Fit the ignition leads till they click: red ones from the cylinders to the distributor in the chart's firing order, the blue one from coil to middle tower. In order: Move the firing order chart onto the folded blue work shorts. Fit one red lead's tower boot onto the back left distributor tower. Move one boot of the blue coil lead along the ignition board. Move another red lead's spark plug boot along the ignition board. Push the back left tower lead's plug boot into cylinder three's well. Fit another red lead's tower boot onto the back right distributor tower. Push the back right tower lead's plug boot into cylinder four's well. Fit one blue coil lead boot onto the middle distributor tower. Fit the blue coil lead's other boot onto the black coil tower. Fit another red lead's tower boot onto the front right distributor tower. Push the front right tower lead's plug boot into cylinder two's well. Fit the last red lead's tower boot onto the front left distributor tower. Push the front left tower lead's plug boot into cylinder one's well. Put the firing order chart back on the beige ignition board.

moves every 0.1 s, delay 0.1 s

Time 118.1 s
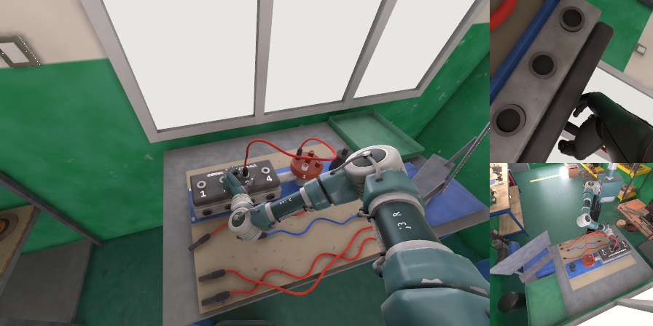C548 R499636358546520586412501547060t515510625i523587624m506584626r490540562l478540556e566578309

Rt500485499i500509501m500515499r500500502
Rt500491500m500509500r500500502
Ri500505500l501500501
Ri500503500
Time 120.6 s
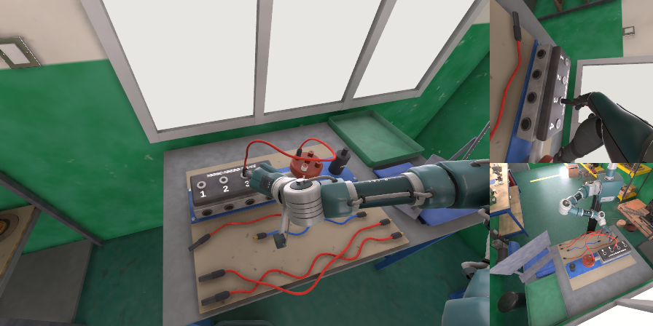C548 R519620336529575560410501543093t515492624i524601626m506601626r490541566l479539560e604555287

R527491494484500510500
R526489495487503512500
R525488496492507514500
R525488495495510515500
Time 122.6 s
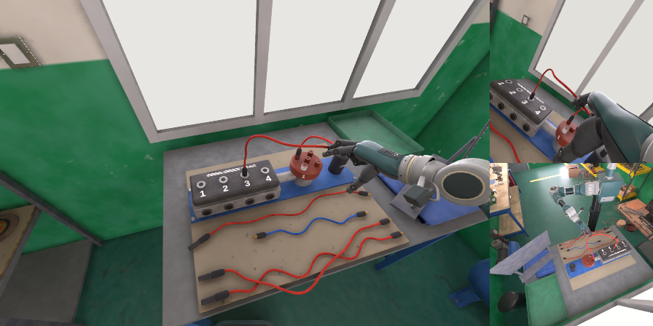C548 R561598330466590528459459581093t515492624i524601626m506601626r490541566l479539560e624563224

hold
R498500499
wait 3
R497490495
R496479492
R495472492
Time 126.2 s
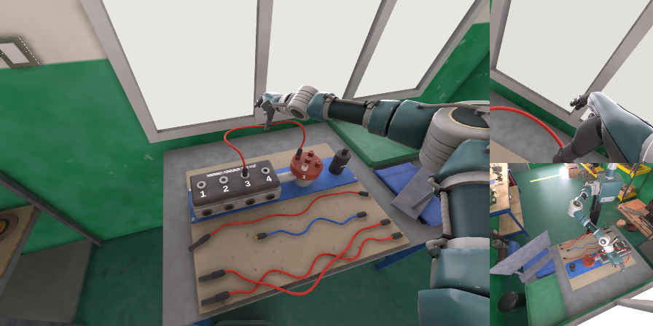C548 R515607405473592529473464590093t515492624i524601626m506601626r490541566l479539560e584550303

R498475503499505498500e493484502
R507461493499505498500e505476494
R510458487499504498500
R512456486499504498500
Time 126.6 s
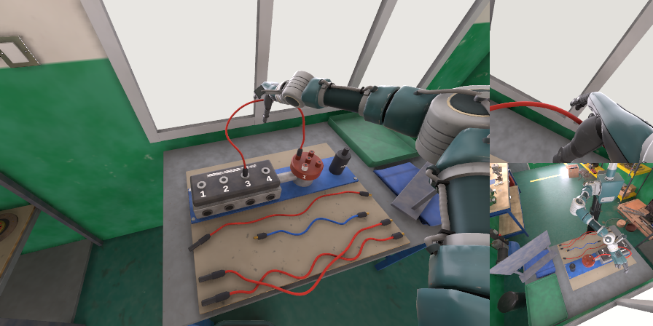C548 R516596407477593529479466592093t515492624i524601626m506601626r490541566l479539560e580545305

R512457486498503498500
R517460485498503498500e513478486
R523465483498504498500
R533474481498504498500
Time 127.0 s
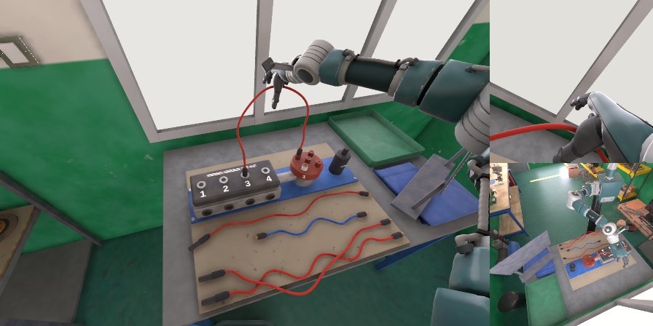C548 R523579401481594528483468593093t515492624i524601626m506601626r490541566l479539560e586536299

R541484481498504498500
R546491482498504498500e526498476
R546494482498504498500e525499475
R544496482498504497500
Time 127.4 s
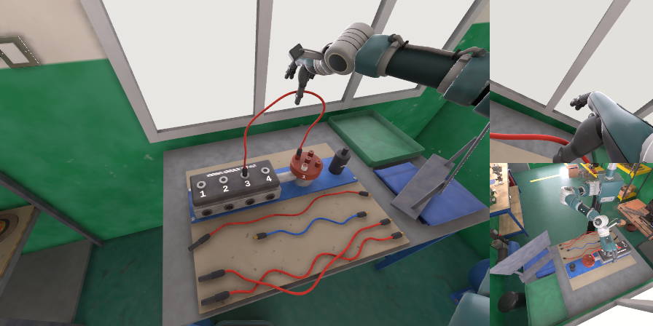C548 R541573394485595527488471595093t515492624i524601626m506601626r490541566l479539560e596532290

R541497483498503498500
R533497487498502498500
R524498490499502499500
R511499494
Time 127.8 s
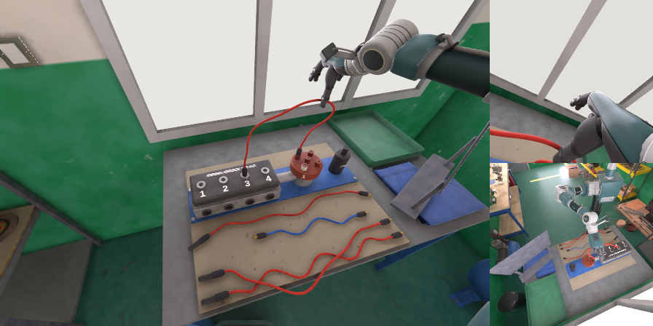C548 R557572388489596525491474596093t515492624i524601626m506601626r490541566l479539560e605534280

hold
R498499499
hold
hold
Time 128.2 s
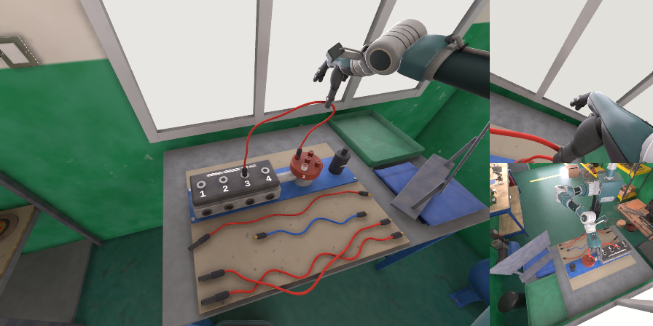C548 R559572387489596525492474596093t515492624i524601626m506601626r490541566l479539560e607534278

hold
hold
R500499499
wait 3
R509502496499501499500t500505500i500495500m500495500
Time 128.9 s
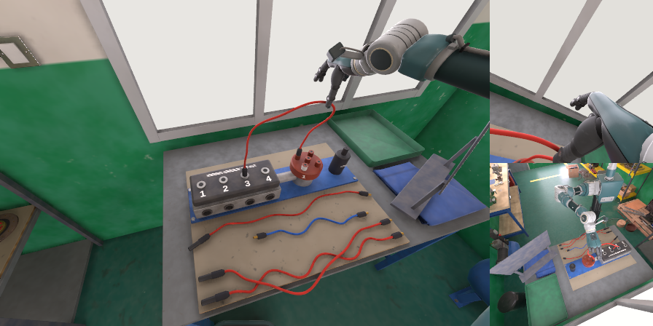C548 R559572387489596525492474596093t515492624i524601626m506601626r490541566l479539560e607534278

R521505494498502498500t500511500i500489500m500489500e506502492
R535509492498503497500t500511500i500489500m500489500e510505487
R544512491498504497500t500510500i500490500m500489500e512508485
R548517489497505497500t500511500i500489500m500488500e513511483
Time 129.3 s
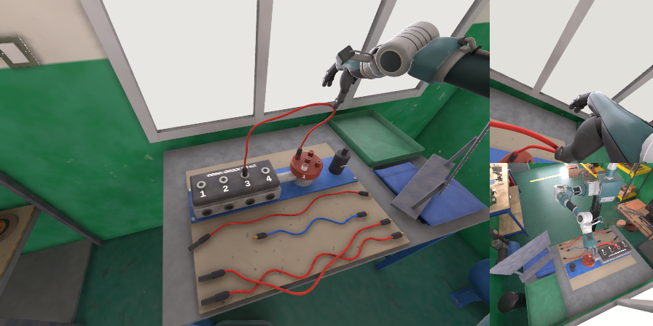C548 R568574386492597523494476597074t515502625i523591626m506591626r490541566l479539560e609535275

R547520487497505496500t500511500i500490500m500488500e512512484
R544525484496505496500t500510500i500490500m500488500e512513483
R540529481496505496500t500509500i500489500e512514481
R536533478497505496500t500509500i500494500m500494500e511514482
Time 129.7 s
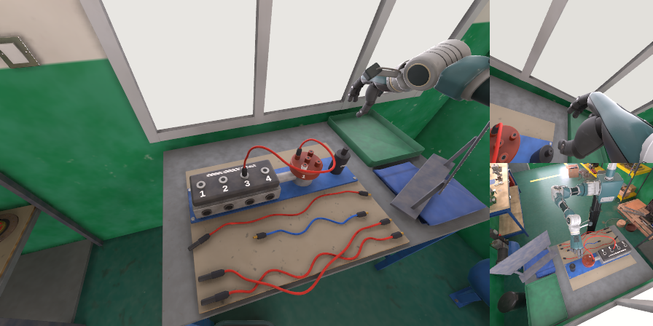C548 R588583381498598519500481598047t515515625i523578626m506577626r490541566l479539560e614540268

R531537476497505496500t500503500i500496500m500496500
R526539474497505496500t500504500
R522541473497504496500t500503499i500496499m500497499l500500499
R520542473497504496500t500502500i500499500m501500500l501500500
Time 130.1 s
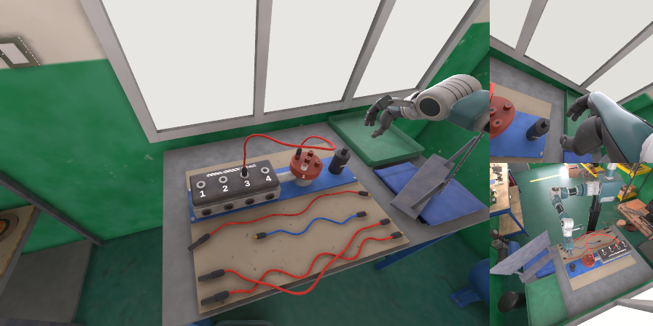C548 R602598371504599514506485599034t515522625i523571626m506570626r490541566l479539560e619546259

R519543474496505496500
R518546477496505496500i500501500m500501500
R516548480497504496500
R514550484497504497500
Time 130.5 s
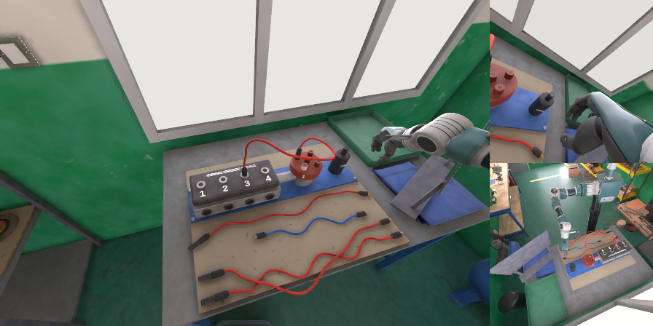C548 R611617361511599509512490599031t515524625i523570626m507570625r490541566l479539560e621552253

R512551488497505497500
R509549493497504496500
R506545495497504496500
R502541497498504497500
